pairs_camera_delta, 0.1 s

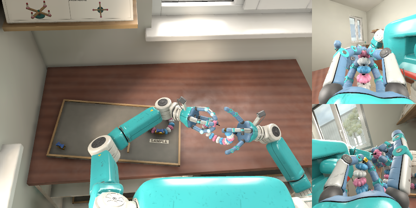R 250 93 991, -87 -11 -48, -49 15 86, 6, tips 0 -9 123, 76 0 122, 0 10 123, -76 0 122. L 203 69 1005, 79 23 -57, -59 3 -80, 20, tips 0 17 123, 17 0 123, 0 -17 123, -16 0 123. Base. Camera 1080, 4 -57 -82

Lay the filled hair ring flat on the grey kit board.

R: position x=+0 y=+0 z=+0 grip=-6 thumb thumb_x=+0 thumb_y=+6 thumb_z=-3 index index_x=-1 index_y=+0 index_z=+0 middle middle_x=+0 middle_y=-11 middle_z=-6 ring ring_x=+1 ring_y=+0 ring_z=+0 | L: position x=-1 y=+0 z=+1 rotation rx=+0.1 ry=-0.1 rz=+0.0 grip=-15 thumb thumb_x=+0 thumb_y=-1 thumb_z=-1 index index_x=-2 index_y=+0 index_z=-1 middle middle_x=+0 middle_y=+2 middle_z=-1 ring ring_x=+2 ring_y=+0 ring_z=-1 | base forward=+0 left=+0 turn_left=+0.0
